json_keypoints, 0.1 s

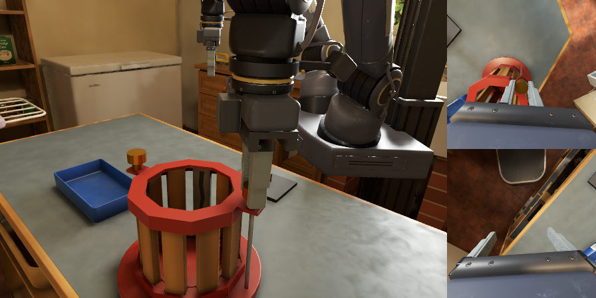R 444 -37 1022, 0 0 -100, 0 100 0, 110. L 364 630 989, 0 0 -100, -15 99 0, 26. Base. Camera 402 954 1180, 0 -92 -40, -100 -1 3
{"right": {"points": [444.4, -36.7, 1142.1, 444.1, -101.9, 1022.2, 444.2, 28.1, 1022.0]}, "left": {"points": [363.8, 629.7, 1109.1, 360.7, 652.9, 989.2, 367.8, 607.6, 989.1]}, "base": [0.0, 0.0, 0.000]}

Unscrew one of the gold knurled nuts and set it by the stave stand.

{"right": {"points": [444.1, -37.0, 1142.2, 444.0, -102.1, 1022.2, 444.0, 27.9, 1022.1]}, "left": {"points": [363.6, 629.7, 1108.8, 352.3, 643.1, 988.7, 374.8, 615.1, 988.8]}, "base": [0.0, -0.1, 0.000]}
